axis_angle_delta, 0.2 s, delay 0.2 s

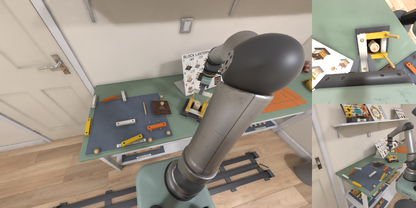R 423 -254 147, 0 0 -100, -75 66 0, 21. Base. Camera 8 132 588, 64 -15 -75, -22 -98 0

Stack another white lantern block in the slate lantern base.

position: 0.0 0.0 -5.5; gripper: 0.0
